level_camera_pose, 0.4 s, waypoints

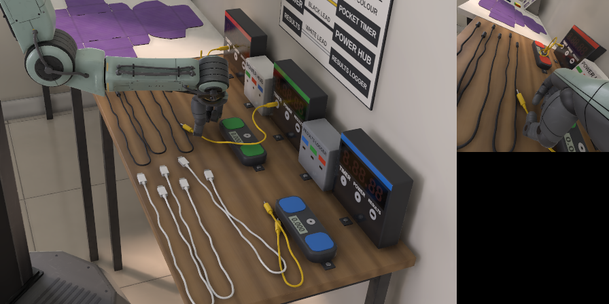R -39 904 1390, -11 99 1, 11 0 99, 7, tips 22 37 129, 24 75 130, 8 52 90, -13 48 80. Base. Camera 1702, 2 57 82, 100 -4 0
R490726598489599501511500599007t500500500i500500500m500500500r500500500 B500500500

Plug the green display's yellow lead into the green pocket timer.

R489728596492599506559500581007i500501500r501500500
